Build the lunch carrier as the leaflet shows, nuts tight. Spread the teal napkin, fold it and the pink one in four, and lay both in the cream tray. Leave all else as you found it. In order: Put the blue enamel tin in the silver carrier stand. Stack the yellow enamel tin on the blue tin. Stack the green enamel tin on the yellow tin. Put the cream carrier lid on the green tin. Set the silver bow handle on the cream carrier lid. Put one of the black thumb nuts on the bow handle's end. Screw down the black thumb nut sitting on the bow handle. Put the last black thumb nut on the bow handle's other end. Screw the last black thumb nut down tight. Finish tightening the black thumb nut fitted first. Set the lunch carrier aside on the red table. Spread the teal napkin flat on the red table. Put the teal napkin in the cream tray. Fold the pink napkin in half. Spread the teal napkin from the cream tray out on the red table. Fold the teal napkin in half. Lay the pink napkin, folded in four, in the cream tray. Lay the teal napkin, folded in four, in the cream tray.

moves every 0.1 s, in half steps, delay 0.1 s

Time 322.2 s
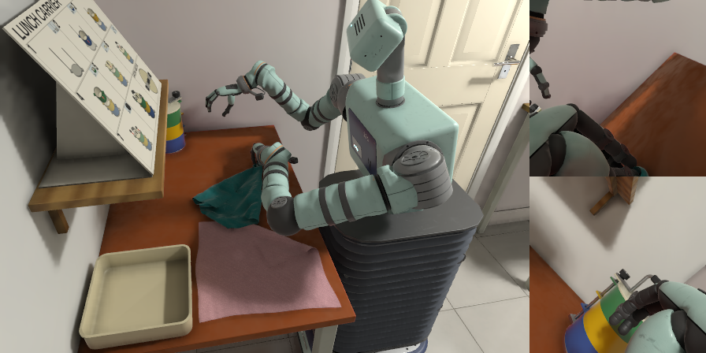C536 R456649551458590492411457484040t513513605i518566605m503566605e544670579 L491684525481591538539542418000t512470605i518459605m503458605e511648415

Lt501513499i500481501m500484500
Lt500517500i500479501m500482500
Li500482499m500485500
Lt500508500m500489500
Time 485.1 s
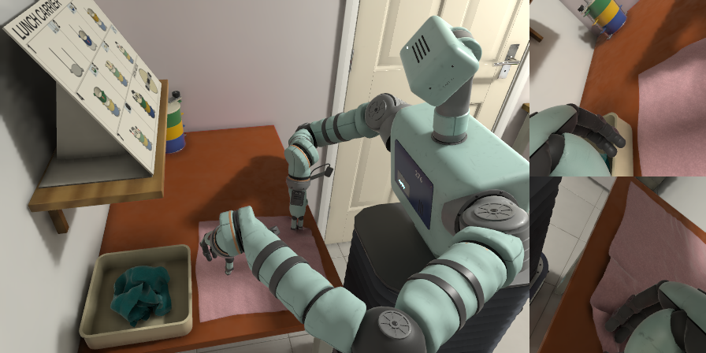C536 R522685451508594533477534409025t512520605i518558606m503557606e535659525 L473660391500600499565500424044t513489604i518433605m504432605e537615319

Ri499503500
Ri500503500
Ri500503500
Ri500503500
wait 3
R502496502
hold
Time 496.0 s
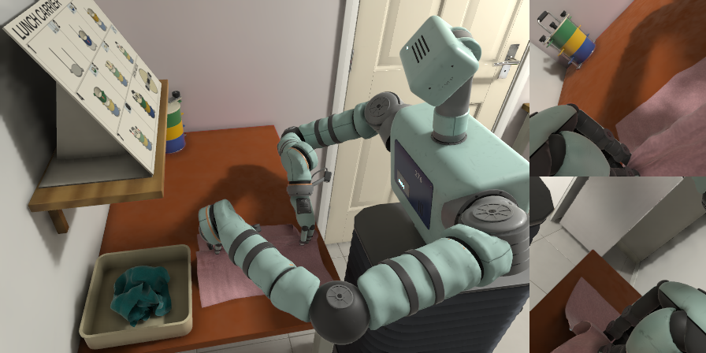C536 R523671421500600499506499400000t512530604i518541605m503542605e523655512 L467671413500600501543501410000t513471605i518459605m503459605e527626338

R499428510500498498500 L499428506500498500500
R498424512500498498500 L497424508e492452513
R494424517500496500500 L495424511500496500500e492452517
R493424521500496500500 L494424513500494500500
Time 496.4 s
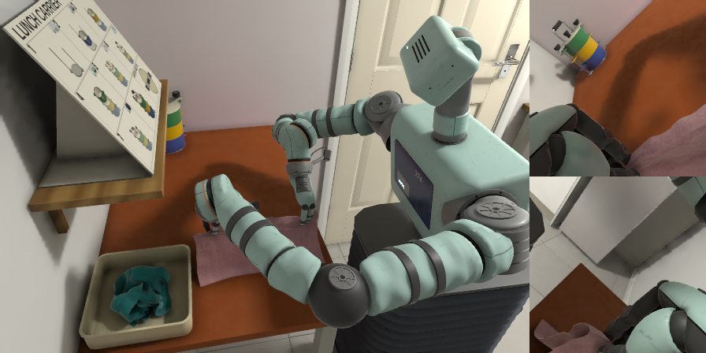C536 R522656423500600499508499400000t512530604i518541605m503542605e517644513 L466656415500600501545501410000t513471605i518459605m503459605e525617339

R493430523500496500500 L494428517500496500500
R495444521500496500500 L496442513500496500500
R496460515500496500500e497480506 L497460508
R499478506 L499478504
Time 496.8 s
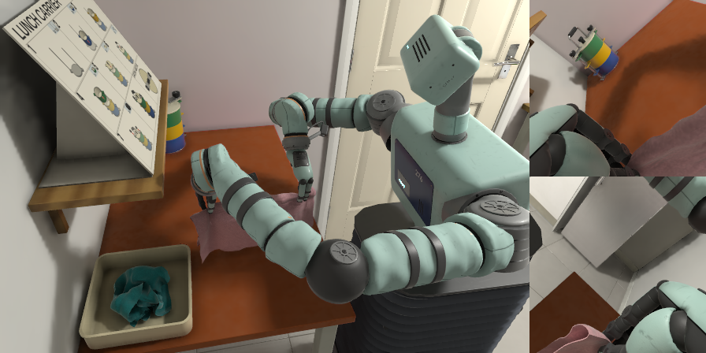C536 R520643428500600499511499401000t512530604i518541605m503542605e515632516 L465643418500600501548501412000t513471605i518459605m503459605e524609343

hold
hold
hold
hold
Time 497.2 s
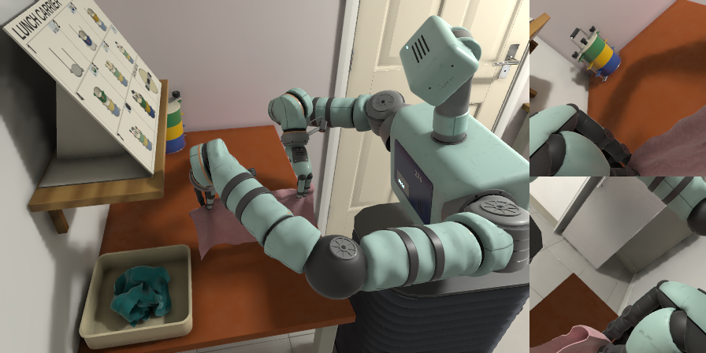C536 R519641429500600499512499401000t512530604i518541605m503542605e515631516 L464641418500600501548501412000t513471605i518459605m503459605e524607344

hold
hold
hold
R505510493502500500500 L505512491502506500500
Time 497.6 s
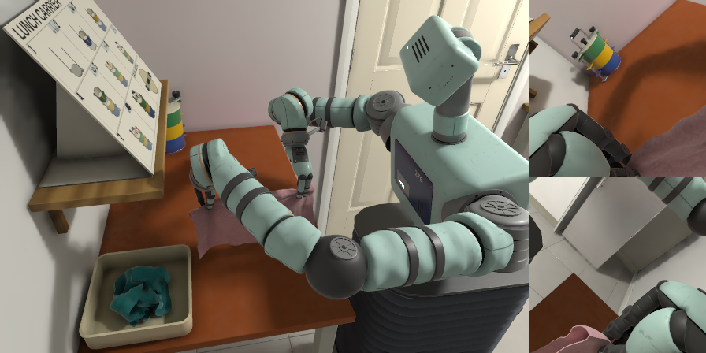C536 R519641429500600499512499401000t512530604i518541605m503542605e515631516 L464641418500600501548501412000t513471605i518459605m503459605e524607344

R510526485504500499500 L510526483504514501500
R513538474506500501500 L513538474504520503500
R514544468506500501500 L514544468506522503500
R515546458508500503500 L515546458510520503500
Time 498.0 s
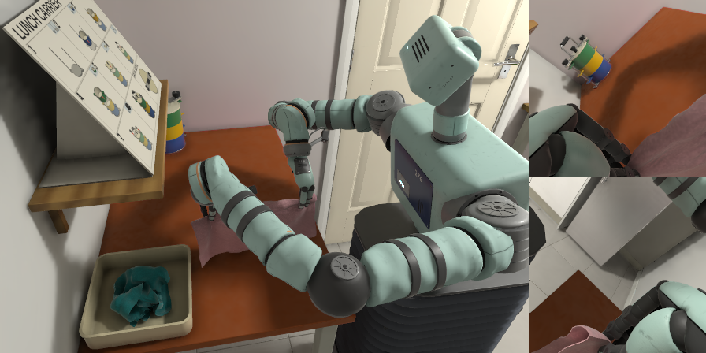C536 R521648425500600502512502401000t512530604i518541605m503542605e514633513 L466648415499600504537504407000t513471605i518459605m503459605e525613341

R515544448510500503500 L515544448510518503500
R516542439512500502500e483520428 L514544440510516503500
R516542437512500502500 L514544438512514502500
R514546440513500504500 L514546438513510504500
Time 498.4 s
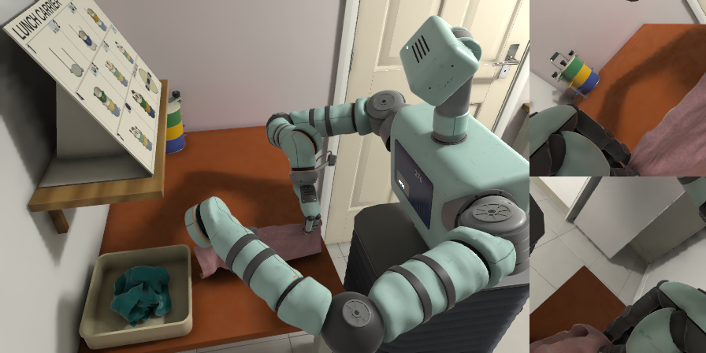C536 R524659414499599511512511401000t512530604i518541605m503542605e511637501 L469659403497599513525513404000t513471605i518459605m503459605e530624331

R513548442513502504500 L515548442513508504500
R515550444512500502500 L513550444512508502500
R513552446512500502500 L511552444512506502500
R512552448510500503500e512528434 L512552448512506502500e530538480
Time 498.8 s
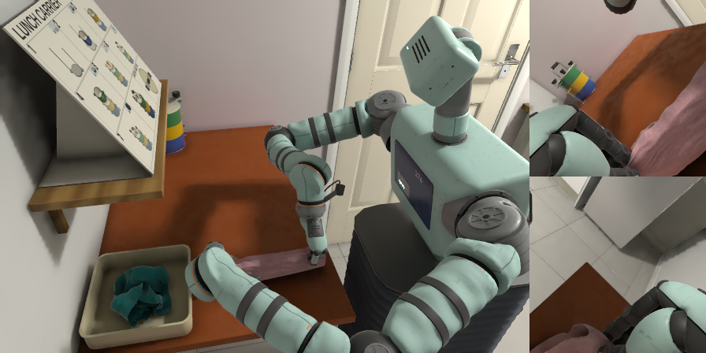C536 R527670401497598521512521403000t512530604i518541605m503542605e509640485 L472670391496597523518523404000t513471605i518459605m503459605e537635323

R512550450508500503500 L512550450510506503500
R512542452506500503500 L510542454506504503500
R511534458 L511534458
R510528465500500502500 L508526465
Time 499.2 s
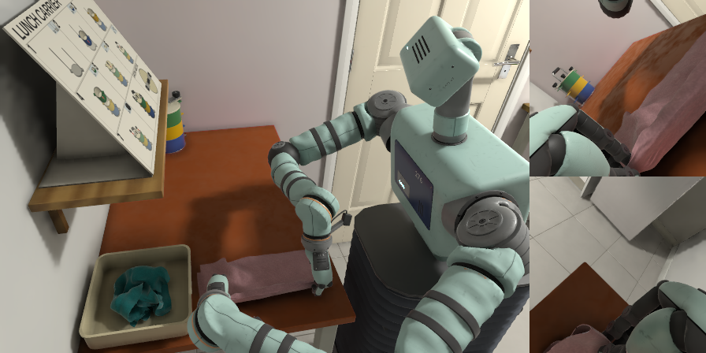C536 R529681390495596528511528405000t512530604i518541605m503542605e512644471 L474681380494595530514530406000t513471605i518459605m503459605e544642318

R509522473 L507520475500500500500
R506510485 L504510487
hold
hold
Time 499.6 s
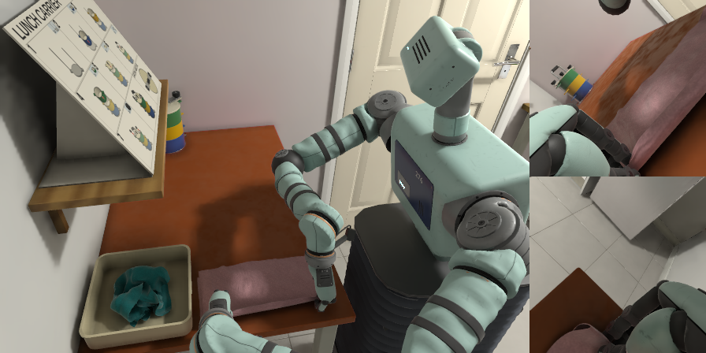C536 R530685385495596528511528405000t512530604i518541605m503543605e514647466 L475685375494595530514531406000t513471605i518459605m503459605e547645317

hold
Rt502506499i499497499m501500500 Lt500492498i499503499m500500499
Rt501498500i500507501m500508501 Lt500501499i500493501m500491501
Rt501488500i500518501m500516500 Lt500511500i500482502m500484501
Rt501484500i500521501m500519500 Lt499515500i500480501m500482501
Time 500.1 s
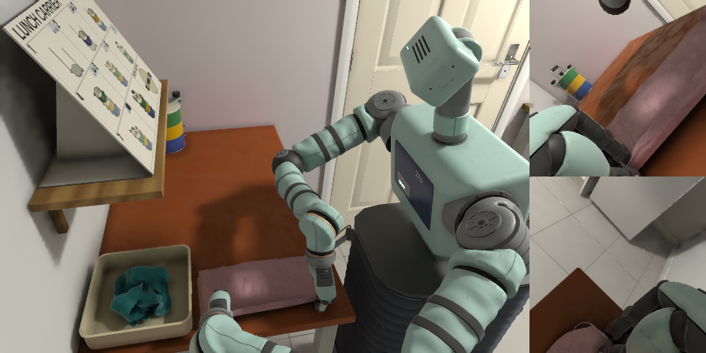C536 R530685385495596528511528405000t512531604i518542605m503544606e514647466 L475685375494595530515530406000t513470605i518457606m503458605e547645317

Ri500518500 L502496502i500482500m500486500
Ri500510499 Li500487498m500490499
Ri500505499 Li500494498
Ri500503499 Li500498499
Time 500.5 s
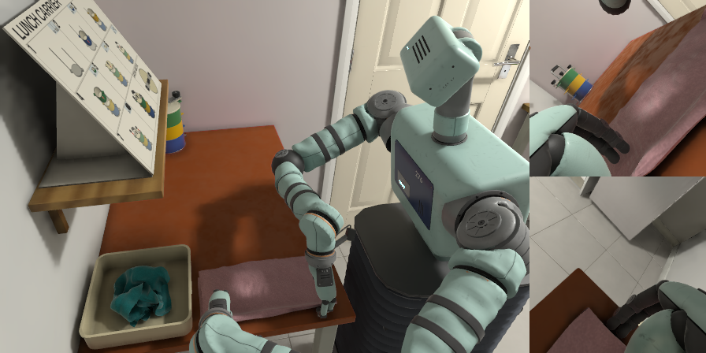C536 R530685385495596528511528405033t512516604i518561606m503563606e514647466 L475685375494595530515530406032t512484605i518439607m503439606e547645317

Ri500503499
Lt501502499
hold
R500496502i500499500 L502496502
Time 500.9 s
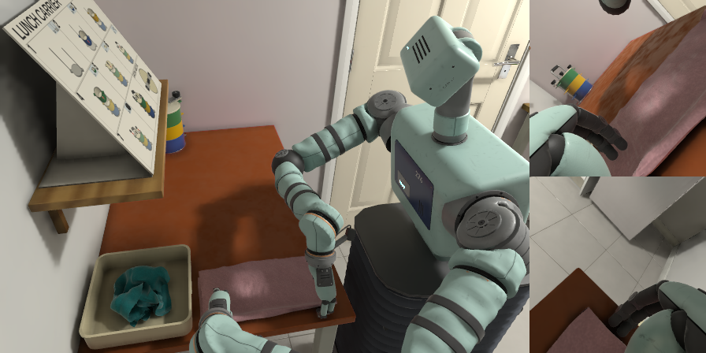C536 R530685385495596528511528405037t512515604i518564605m503563606e514647466 L475685375494595530515530406036t512484605i518436606m503436605e547645317

Ri500499500 Lt500501500
R502496502 L502494502t500500501
Lt500499501
R502494502
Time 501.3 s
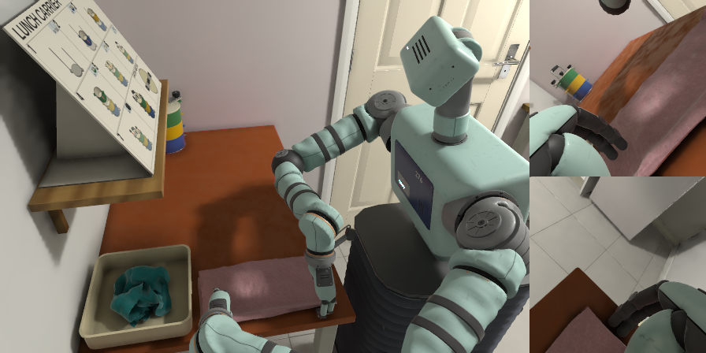C536 R530685385495596528511528405036t512515604i518564605m503563606e514647466 L475684375494595530515530406037t513486604i518436606m503436605e547645317

R502488500 L502488500
R502478498498500498500 L502478498498498498500
R501466496496500499500 L503464496494498499500
R503454494494500499500 L503452496494498499500
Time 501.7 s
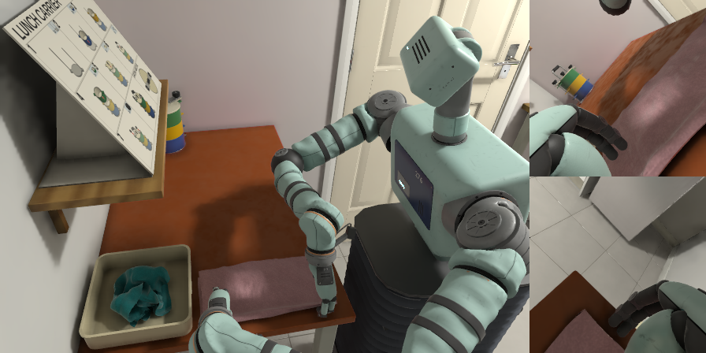C536 R530682384495596527511527404036t512515604i518564605m503563606e514646465 L475682374495595529515530406036t513485605i518436606m503436605e547644316

R503452494494500499500 L503452494494496499500
R503460496494500499500e498490496 L503460496496496499500
R502474498 L504474498498498498500
L502488500
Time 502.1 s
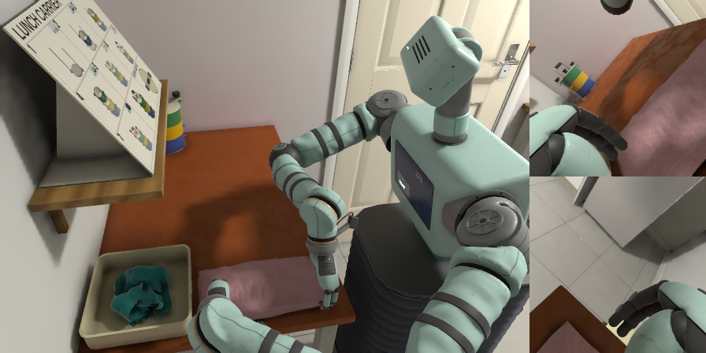C536 R530673383496597523511523403036t512515604i518564605m503563606e512642464 L475673372495597525518525405036t513485605i518436606m503436605e547638313

R502496502
hold
hold
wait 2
R501496504 L502496504
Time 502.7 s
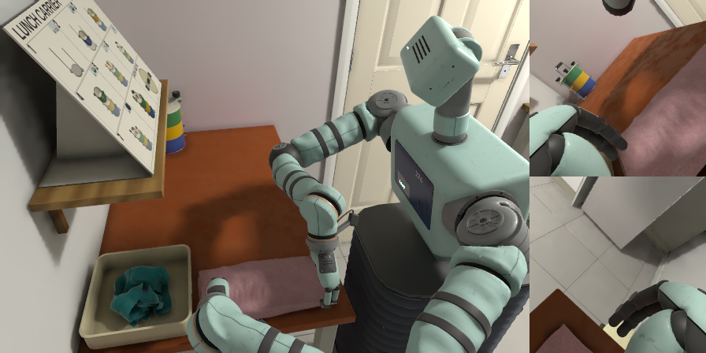C536 R530672382496597522511523403036t512515604i518564605m503563606e512641464 L475672372495597525518525405036t513485605i518436606m503436605e547637313

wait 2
L502496504
hold
R501496504t500497500i500503500m500503499 L500496502498500500500t500497500i500504500m500502501
R498494514498504500500t500496500i500504500m500504499 L498492502498494500500t500495500i500506500m500504501
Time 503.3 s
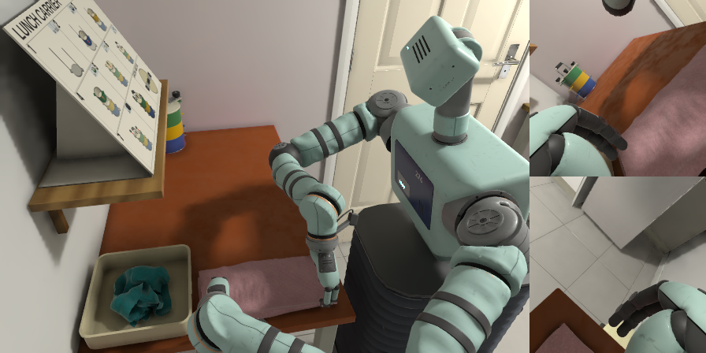C536 R530672383496597522511523403036t512515604i518564605m503563606e512641464 L475672373496597525518525405036t513485605i518436606m503436605e547637313

R493490527496506501500m500504500 L497488504496486501500t500495500m500505500
R487486542494508501500 L493484505494478499500t500498499i500502499m500501499
R485484554492510499500 L489480505492472499500t500494499i500505499m500503499
R482482561490512499500 L487478506492468499500t500499500i500502500m500501500
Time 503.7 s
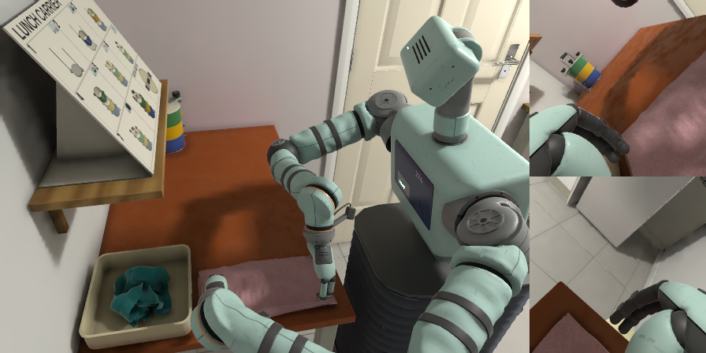C536 R528671388497598520507520402044t512511604i518567605m503567605e511641471 L474671373494598521528522406027t513480605i518442605m503440605e547635312

R480482563490512501500e501514572 L485476506492464499500t500495500i500504500m500503500
R480482563490512499500 L485476506492464499500t500495499e494464497
R480482563492512499500 L485476506492466499500t499501500i500498500m500501500
R480482563492512499500 L485476506492466499500
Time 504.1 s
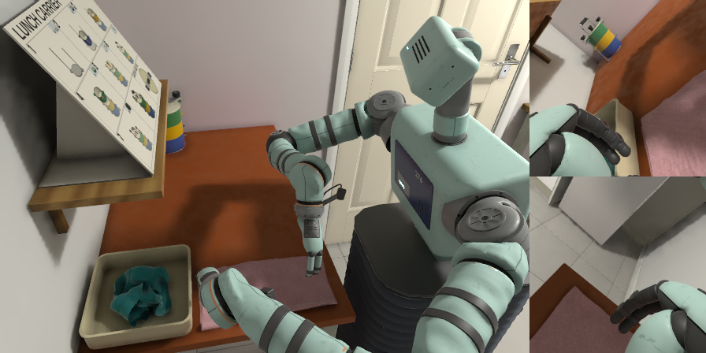C536 R523667401499599512498512401044t512511604i518568605m503568605e511644487 L470666373491599513551516416020t513476604i518446605m503442605e547628310

R482482563490512499500 L485478508492464499500
R480482565490512501500 L485478508492464499500
R478482565492514501500e525504573 L485478506492466499500
R477486572494516499500e532504575 L481482506494466499500
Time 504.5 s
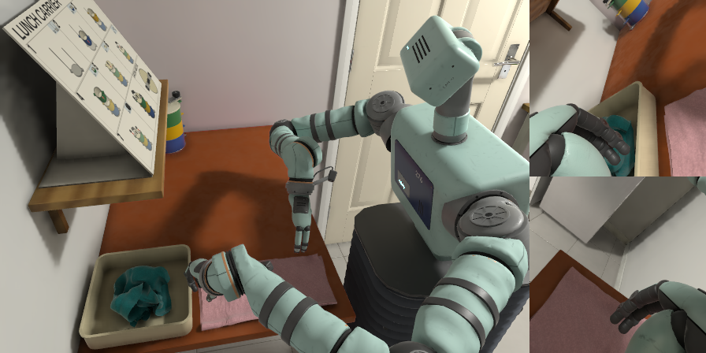C536 R519664414499600504489504401044t512511604i518568605m503568605e514644504 L466662374489599504572510431024t513479604i518443605m503443605e545621311

R476490578496520499500e539500582 L477490507496464501500
R472496584498524500500 L475498507500464502500
R471500590500526500500 L472502506502464504500
R470500595500526500500 L470506506502464504500
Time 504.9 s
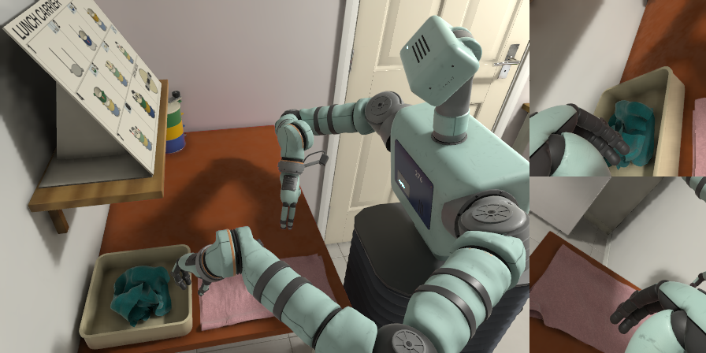C536 R513662429500600500477500403044t512511604i518568605m503568605e522644522 L461660375490599498586508450024t513479604i518442605m503443605e541618315

R470502595500528500500e564486576 L470508506504464503500
R470502595502528500500e567484568 L470508506504464503500
R470502595502528500500e568478562 L469508506504464503500
R470502595500528500500 L470506506504464503500
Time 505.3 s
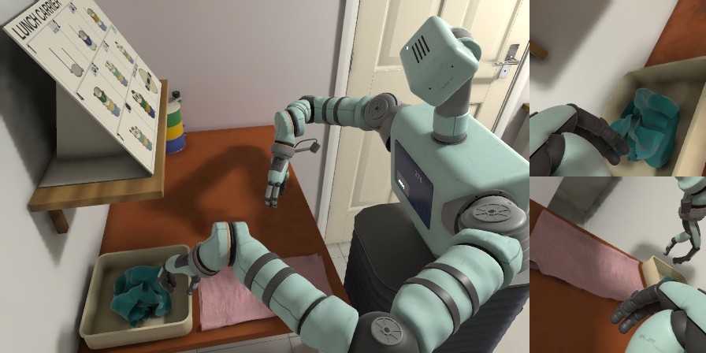C536 R505663452500600499455500411044t512511604i518568605m503568605e537640540 L453663376488599498597511478024t512479604i518442605m503443605e536619321

R469502593500528500500 L472508506502464504500
R471500588502526502500 L472508506502466504500
R474502580502524502500e548480526 L474508503502470504500
R482500561502518500500e535488518 L480504503502476504500
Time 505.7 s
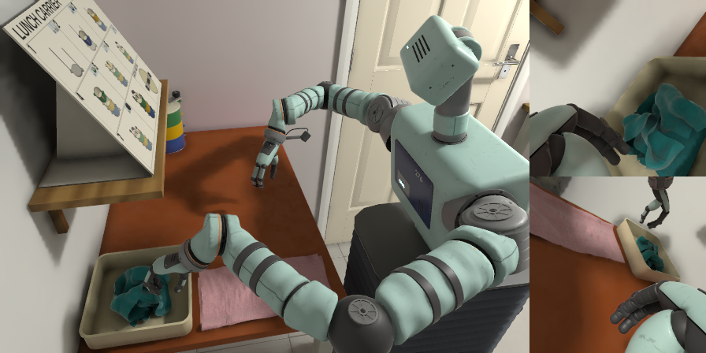C536 R498664473500600499437499422044t512511604i518568605m503568605e552632552 L446665377487599497599514505024t512479604i518442605m503443605e531621329

R489498538502512500500e519494510 L488500502502484502500
R496498517
R501498504 L502498498
hold
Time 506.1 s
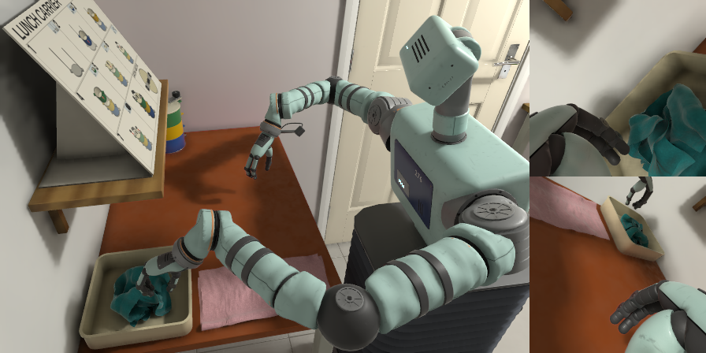C536 R494664482500600500430500428044t512511604i518568605m503568605e558630554 L443666378486599497597515518024t512479604i518442605m503443605e528622333

hold
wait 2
R504496498 L504498498
R503496496 L503498496
hold
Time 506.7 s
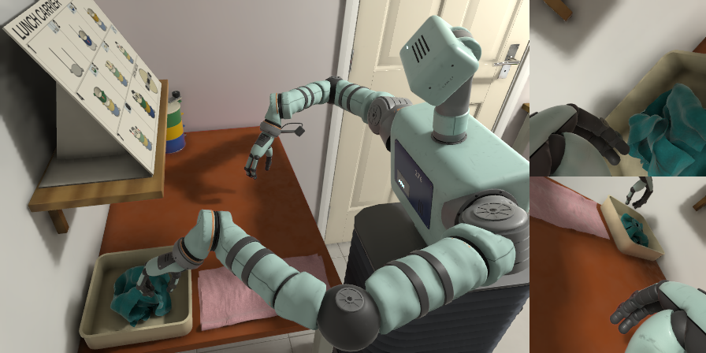C536 R494664482500600500430500428044t512511604i518568605m503568605e557630554 L443666378486599497597515518024t512479604i518442605m503443605e528622333

hold
hold
L492510501
L482522504501498496500
L485528506
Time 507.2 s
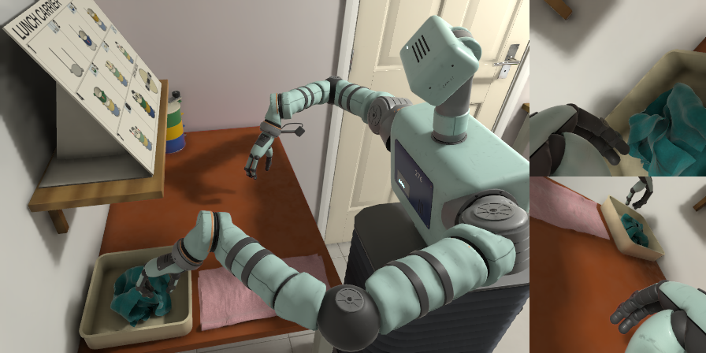C536 R495664482500600500430500428044t512511604i518568605m503568605e557630554 L442667378486599497597515518024t512479604i518442605m503443605e528623334

L491528505
L498528500500500500500
L502528500
L504526498
